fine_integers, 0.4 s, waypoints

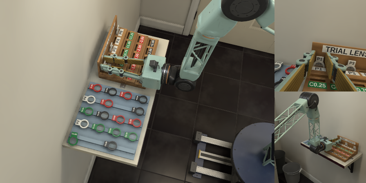R 1019 55 72, 99 -1 -10, -1 -100 0, 34. Base. Camera 784 750 1146, 7 -48 -87, -97 -24 6
101927,5506,7188,23306,-146,20989,3357,0,0,0

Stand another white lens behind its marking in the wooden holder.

99799,6494,9999,25600,-322,18831,3356,4,-1,-2
